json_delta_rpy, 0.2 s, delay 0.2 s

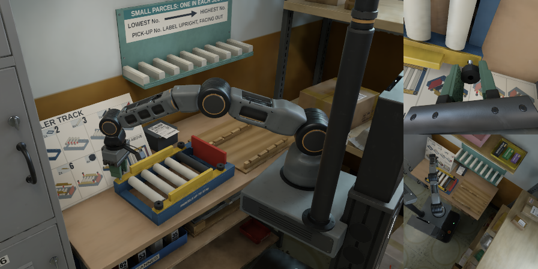R 581 340 95, 0 0 -100, -36 93 0, 28. Base. Camera -284 970 852, 54 -67 -51, -78 -63 1

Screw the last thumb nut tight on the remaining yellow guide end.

{"arm": {"position": {"x": -0.3, "y": 0.4, "z": -5.4}, "grip": 0.22}}
